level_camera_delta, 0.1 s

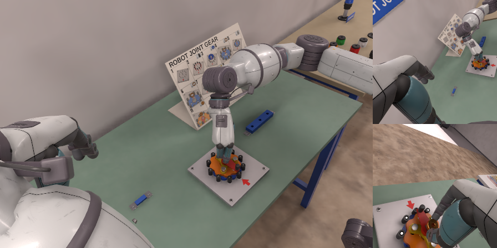R 62 731 587, 1 100 1, -13 1 -99, 11, tips 21 35 153, 23 77 155, 9 56 79. L -196 341 229, 0 100 0, 8 0 -100, 119, tips 21 14 152, 30 -130 154, 6 -130 154. Base. Camera 820, -7 70 71, 100 9 0

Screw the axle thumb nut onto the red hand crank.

R500504500500500500489t501511498i501490497m500500500 L500500500t500500500 B500500500
